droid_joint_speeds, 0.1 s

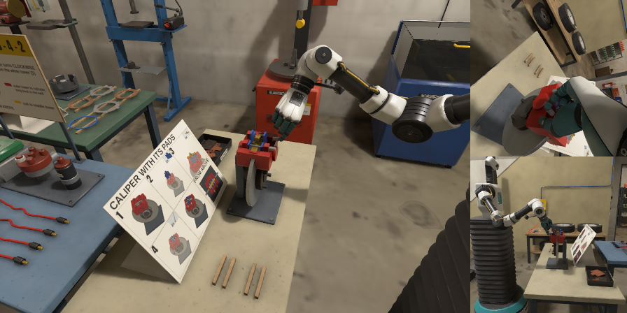R joints 36 29 86 66 -100 -83, 546 -315 1024, 34 -1 -94, 2 100 0, 6, tips 15 32 125, 16 62 126, 6 43 74, -10 40 66, -22 39 59. Torso joints 432. Base. Camera 456 411 1490, 26 -75 -60, -95 -30 -4

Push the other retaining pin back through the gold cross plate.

[-0.10, 0.16, 0.33, 0.21, -0.04, 0.25, 0.94, 0.000, 0.000, 0.000, 0.000, 0.000, 0.000, 0.000, 0.000, 0.000, 0.000, 0.000, 0.000, 0.000, 0.000, 0.000, 0.000, 0.000, 0.000, 0.00]
